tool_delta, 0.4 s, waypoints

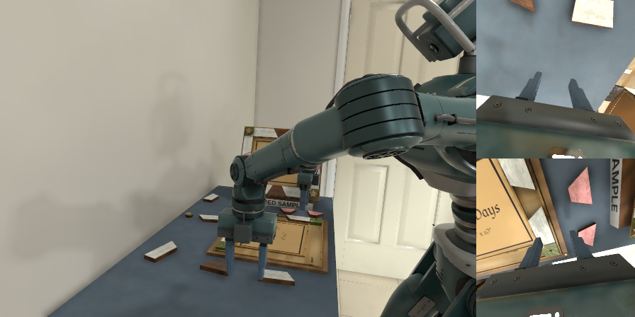R 250 366 1140, -1 100 0, 33 0 94, 54. L 28 346 627, 0 100 0, 97 0 -26, 54. Base. Camera 430, 1 18 98, 100 -4 0

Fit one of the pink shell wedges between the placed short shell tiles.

R468566516500499515500 L500500500500500500500
